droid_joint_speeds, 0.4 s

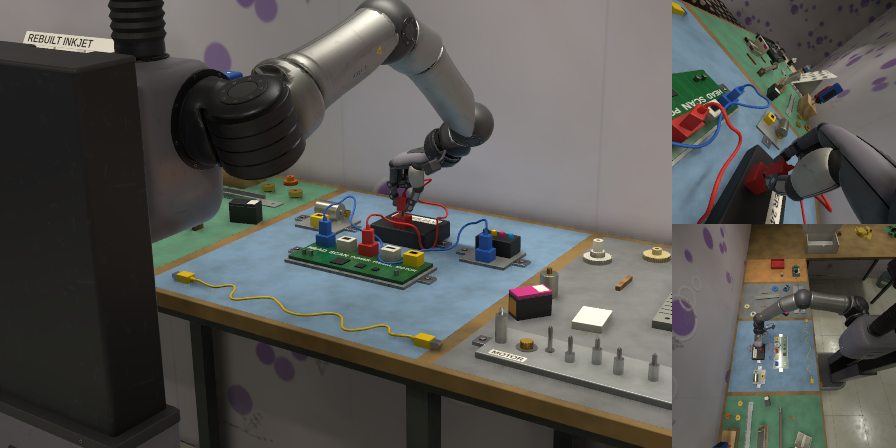R joints 111 0 -1 64 -117 60 56, 583 -30 73, 5 21 -98, 11 97 22, 6, tips 10 26 105, 13 51 106, 5 38 53, -8 36 47. Torso joints 774. Base. Camera -834 -946 611, 76 57 -32, 59 -81 -3

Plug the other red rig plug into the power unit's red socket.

[0.04, 0.08, 0.10, 0.17, 0.07, -0.13, -0.53, 1.00, 0.005, 0.043, -0.023, 0.007, -0.037, -0.023, 0.003, -0.001, 0.001, 0.000, 0.000, 0.000, 0.000, 0.000, 0.000, 0.000]
